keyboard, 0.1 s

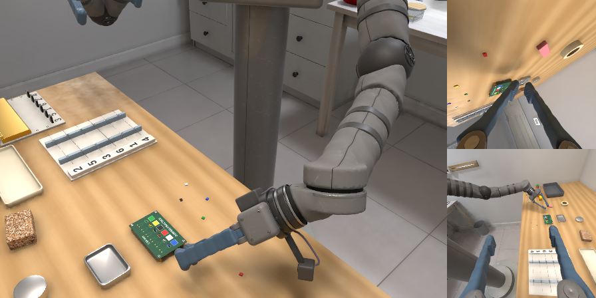R -238 270 847, 66 45 -60, -68 1 -73, 124. L -57 512 398, -82 57 -2, -37 -55 -75, 14. Camera 568, 0 61 80, 100 1 0

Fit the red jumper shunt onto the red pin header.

L> d5 f2 w2 i7 q6 l2
